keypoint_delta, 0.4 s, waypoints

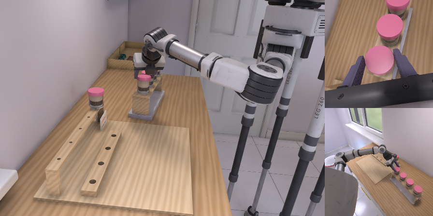R -48 335 1031, -18 76 63, 96 0 28, 57. Base. Camera 515, 3 42 91, 100 -7 0

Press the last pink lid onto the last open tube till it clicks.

R502510493508487517485487510 B500500500
